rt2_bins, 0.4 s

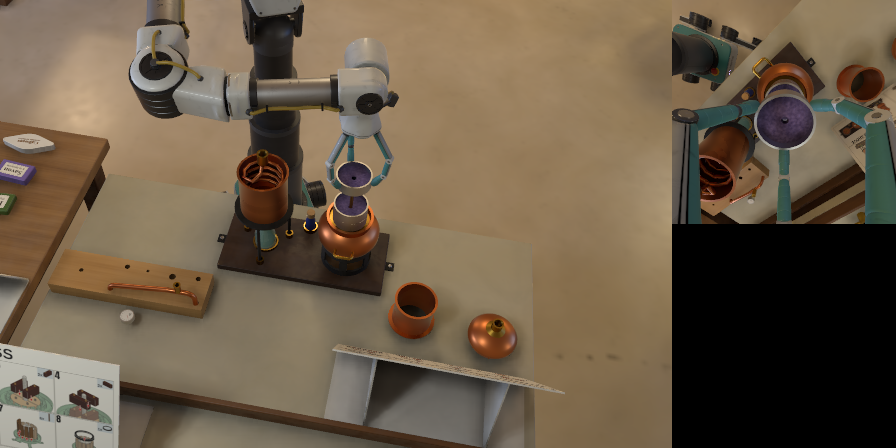R 454 56 309, 0 0 -100, 99 -16 0, 72, tips 0 -41 199, 37 22 199, -37 21 199. Base. Camera 1334 -332 1365, -57 23 -79, 31 95 6

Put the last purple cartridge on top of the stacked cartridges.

0 127 128 107 128 128 128 172 128 128 128 128 128 128 128 128 128 128 128 128
